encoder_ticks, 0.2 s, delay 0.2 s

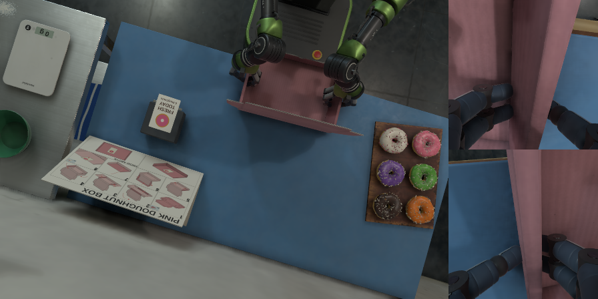R joints -15 -2 98 -35 -92 -73, 495 -166 22, 25 12 -96, -3 99 12, 3, tips 0 -7 140, 12 12 143, -12 13 144. L joints -20 -1 97 -40 -97 -68, 484 154 22, 24 -4 -97, -2 100 -4, 21, tips 0 21 145, 12 -18 143, -12 -16 143. Torso joints 678. Base. Camera 793 -157 1377, -3 -1 -100, -28 96 0
1874,2026,3167,1644,1006,1218,3,0,-7,140,12,12,143,-12,13,144,1817,2034,3152,1595,939,1276,21,0,21,145,12,-18,143,-12,-16,143,678,0,0,2048

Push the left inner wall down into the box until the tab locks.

1873,2026,3148,1645,1013,1225,0,0,10,131,12,-4,137,-12,-5,137,1744,2069,3078,1465,880,1307,20,0,21,145,12,-17,143,-12,-15,143,678,0,0,2048
